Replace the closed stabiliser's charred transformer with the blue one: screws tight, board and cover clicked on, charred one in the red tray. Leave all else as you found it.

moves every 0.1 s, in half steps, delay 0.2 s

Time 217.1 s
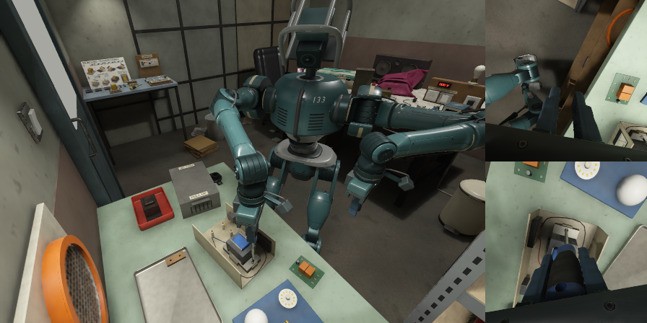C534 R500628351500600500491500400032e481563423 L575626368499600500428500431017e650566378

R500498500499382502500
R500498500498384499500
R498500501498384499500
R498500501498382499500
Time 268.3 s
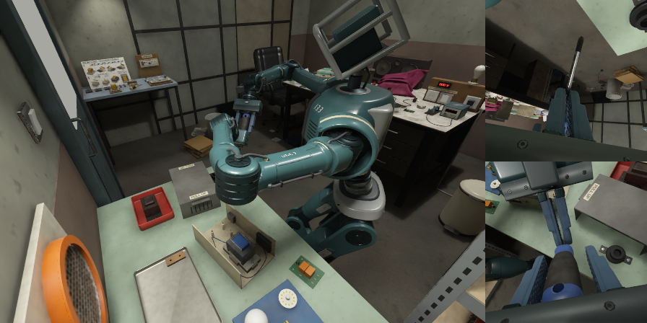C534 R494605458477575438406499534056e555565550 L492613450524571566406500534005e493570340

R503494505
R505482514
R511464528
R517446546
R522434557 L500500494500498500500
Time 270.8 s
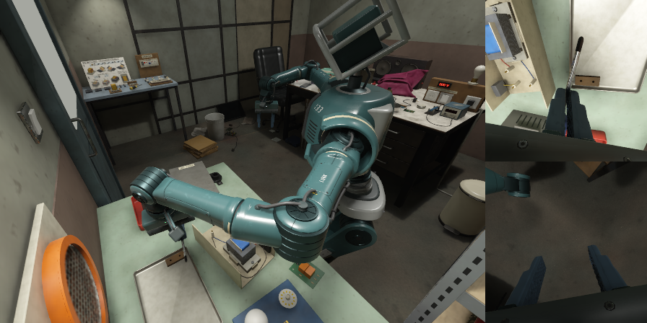C534 R524628518499600500400499508056e585569562 L449628344505599515407510464005e518576313

L458534398482480506500e484496512
L469548428486486507500e485502511
L483566462491494504500
L493564488
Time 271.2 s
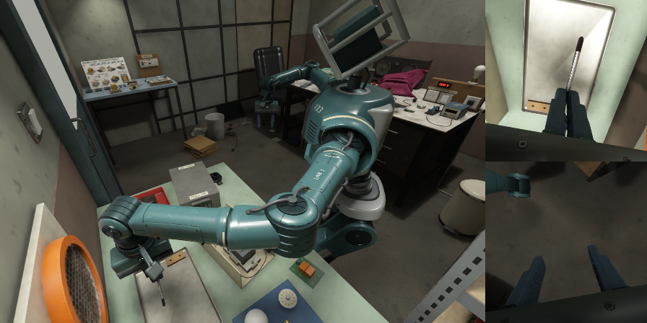C534 R524628518499600500400499508056e585569562 L439634322501600502414502449005e514576316

L499546498
L500524500
hold
hold
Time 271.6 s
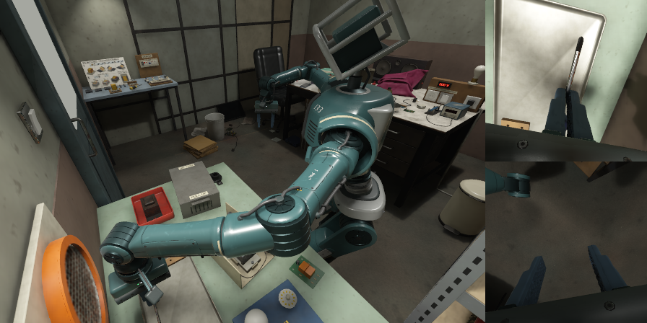C534 R524628518499600500400499508056e585569562 L438645319500600499415500447005e513578317

L499500502
hold
L500508500
L498520499
L498536501
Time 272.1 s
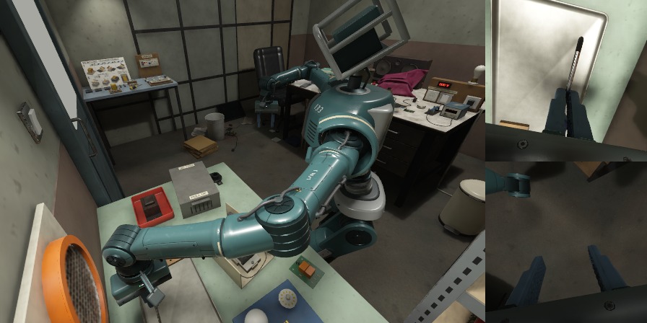C534 R524628518499600500400499508056e585569562 L438646319500600499415499448005e512578317

L499550502
L499556502
L500550500
L500540500
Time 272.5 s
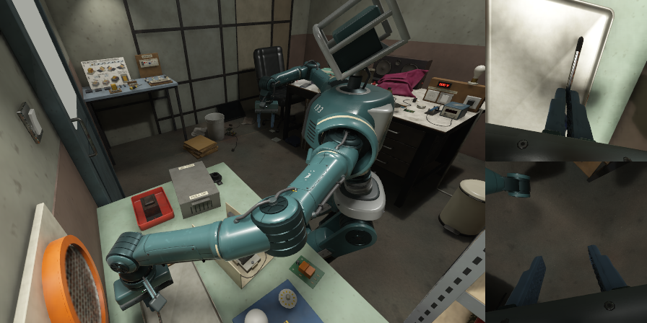C534 R524628518499600500400499508056e585569562 L438655319500600499415500448005e510580318

L501528498
L501516498500500500517
L502508501
hold
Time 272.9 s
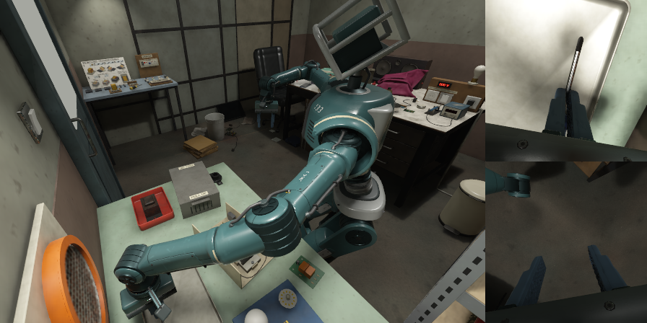C534 R524628518499600500400499508056e585569562 L437663319499600500415499447005e509582320

hold
hold
hold
hold
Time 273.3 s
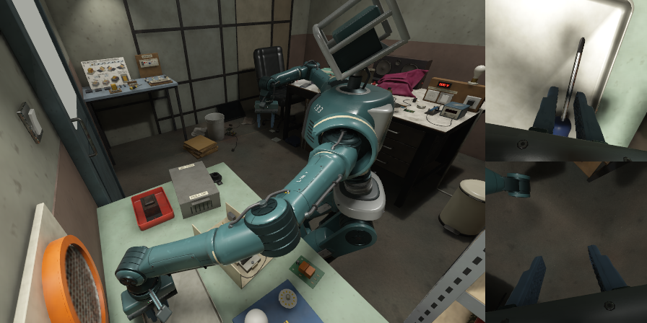C534 R524628518499600500400499508056e585569562 L438664319500600500415500447022e509582320

hold
L500484500
L500466500
L500436500
L500410500
L498392501
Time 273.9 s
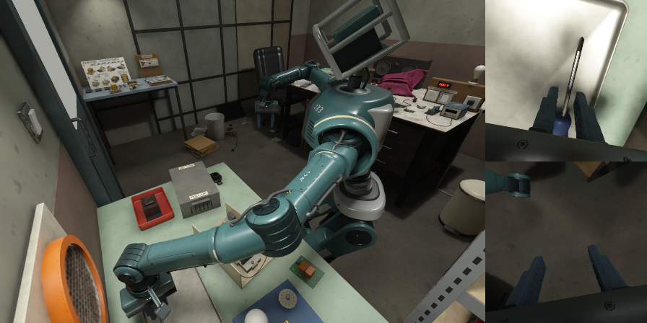C534 R524628518499600500400499508056e585569562 L438659319500600499415500448022e511580318

L499390502
L503396511500504500500e510474494
L509412527500510500500
L519448561501524498500
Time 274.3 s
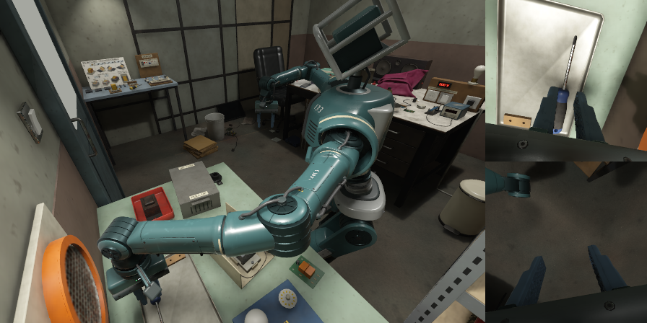C534 R524628518499600500400499508056e585569562 L438635319499600500415499448022e514575316

L531484595501538498500
L538500609501546498500
L539500611502548499500
L539502613502548499500
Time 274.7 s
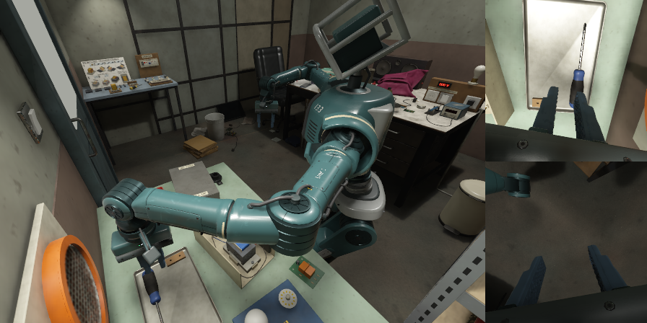C534 R524628518499600500400499508056e585569562 L443626335499600499406499467022e516574314

L537502613502546501500e487488511
L537500613502546501500
L537500605502544499500
L532502591501538498500
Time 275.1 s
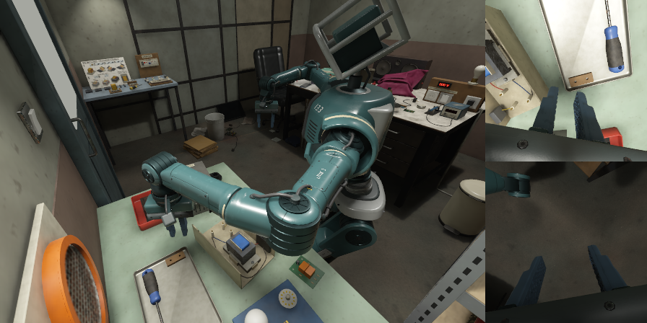C534 R524628518499600500400499508056e585569562 L452626359499600500400499502022e514572316

L524500573501530498500
L518500550502522499500
L511500530502512501500
L505500514
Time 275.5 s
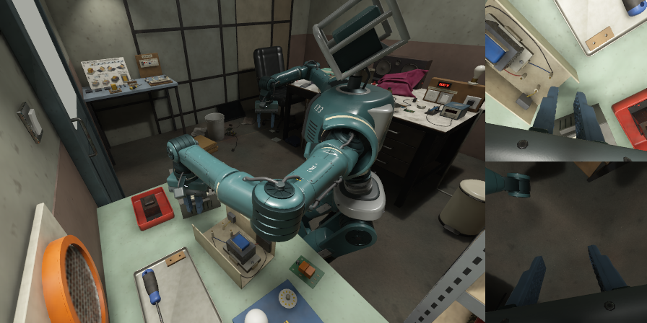C534 R524628518499600500400499508056e585569562 L458626377500600500404500528022e508571321

L499500504500502500500
hold
hold
hold
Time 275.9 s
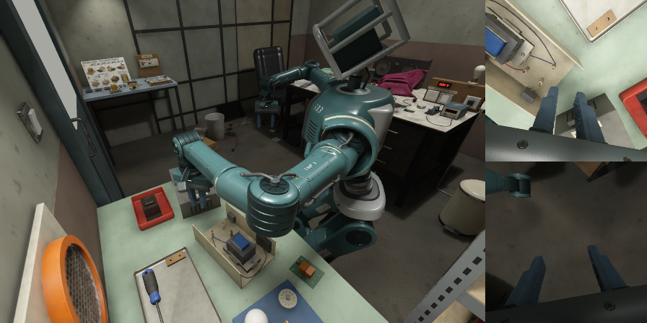C534 R524628518499600500400499508056e585569562 L459626379500600500405500532022e508571321

B500498505
B502495513
B503491522
B505487530
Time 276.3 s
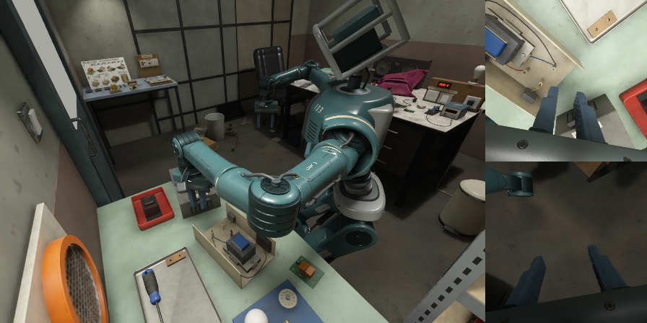C534 R522628518499600500400499507056e583569563 L460626378500600500405500531022e510571321

B506484539
B507481547
B508477555
B510474562
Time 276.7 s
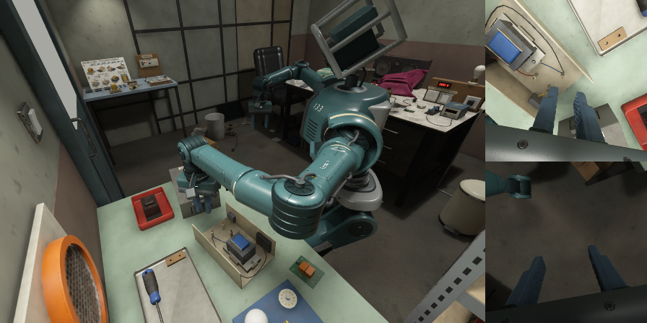C534 R512628517499600500400499495056e567569569 L466626371500600500402500520022e522571319

B511472567
B512471572
B513470576
B514468579
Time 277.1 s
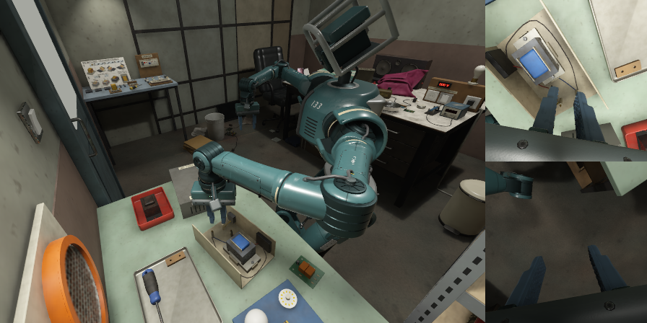C534 R495628513499600500403499476056e539569574 L479626360500600500400500500022e544571321

B514467581
B513467581
B513468581
B513468580
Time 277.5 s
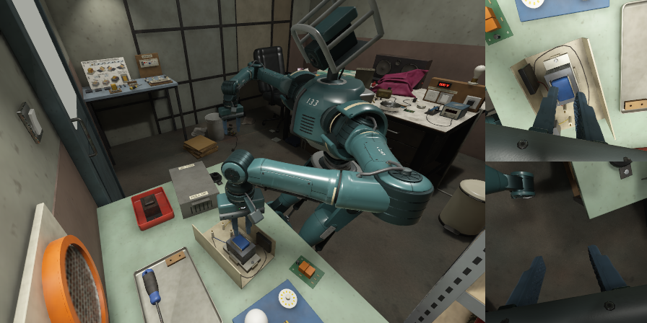C534 R476628502499600500412499453056e504569572 L498626350500600500403500476022e570571328

B513468577
B513469575
B512471571
B511474565
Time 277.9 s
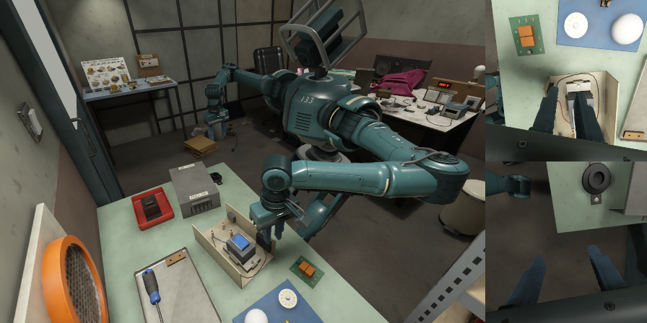C534 R461628488499600500425499433056e471569563 L517626346500600500412500453022e593571341

B509476560
B508478553
B507481545
B506485537
